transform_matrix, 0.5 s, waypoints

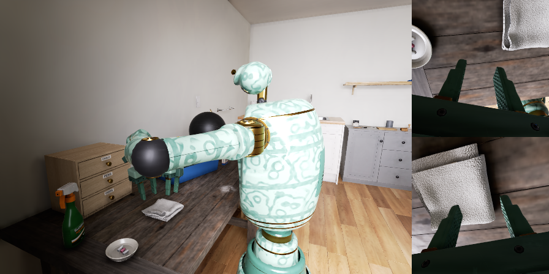R 476 80 77, 0 18 -98, -4 -98 -18, 54. L 441 287 161, 0 -15 -99, -28 -95 14, 39. Base. Camera -95 922 539, 42 -89 -19, -91 -42 0
right matrix: 0.999 -0.035 -0.001 0.476 -0.034 -0.984 0.177 0.080 -0.007 -0.177 -0.984 0.077; gripper: 0.054
left matrix: 0.961 -0.278 0.000 0.441 -0.275 -0.950 -0.148 0.287 0.042 0.142 -0.989 0.161; gripper: 0.039
base: 0.000 0.000 0.000

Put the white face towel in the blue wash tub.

right matrix: 0.999 -0.037 0.007 0.477 -0.038 -0.983 0.181 0.097 0.000 -0.182 -0.983 0.024
left matrix: 0.961 -0.278 0.000 0.441 -0.275 -0.950 -0.149 0.287 0.042 0.143 -0.989 0.161
